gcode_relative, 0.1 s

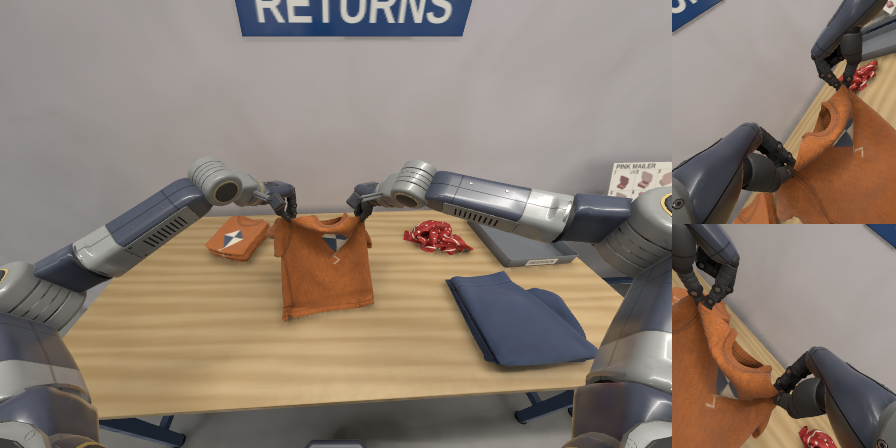R 611 -70 1121, 19 8 -98, 91 36 21, 0, tips 15 38 125, 24 48 125, 6 50 126, -10 43 56, -22 42 51. L 599 127 1129, 18 -9 -98, -86 46 -21, 0, tips 16 -41 125, 25 -50 125, 6 -48 125, -10 -43 56, -22 -42 51. Base. Head 0 40. Camera 120 0 1507, 76 0 -65, 0 -100 0

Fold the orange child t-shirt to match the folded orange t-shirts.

T1 G91 G1 X-1.6 Y-2.7 Z14.0 A0.2 B-0.6 C0.5 S0.0
T2 G91 G1 X-0.7 Y-2.7 Z12.9 A-0.4 B-0.6 C0.0 S0.0
